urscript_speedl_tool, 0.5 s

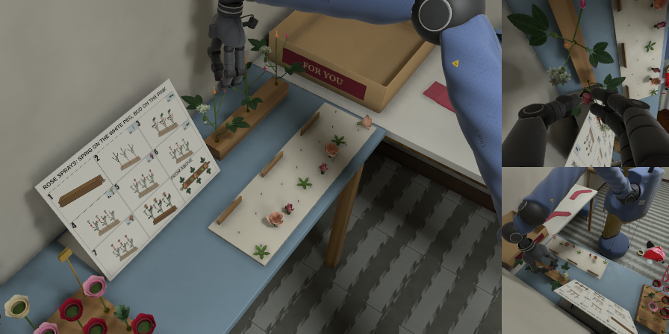R -75 951 1047, -13 97 -21, 52 -11 -85, 16, tips 0 -20 177, 15 18 178, -15 19 178. Base. Camera 1183, 0 78 62, 100 0 0

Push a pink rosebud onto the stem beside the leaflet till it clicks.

speedl(in_tool([-0.001, -0.001, -0.001, 0.00, 0.00, 0.00]), a=5)
rq_move(243)
set_thumb([0.000, 0.001, 0.000])
set_index([0.000, -0.002, -0.001])
set_middle([0.000, -0.014, 0.000])
set_base([0.000, 0.000, 0.000])
